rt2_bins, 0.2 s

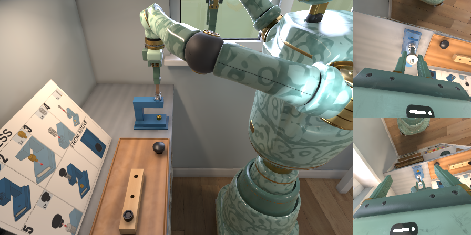R 341 -87 407, 0 0 -100, 0 100 0, 110. L 521 -75 215, 0 1 -100, -6 100 1, 27. Base. Camera 397 641 589, 5 -79 -61, -100 -7 1

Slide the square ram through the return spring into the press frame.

0 128 128 128 128 128 128 0 128 128 118 128 128 128 254 128 128 128
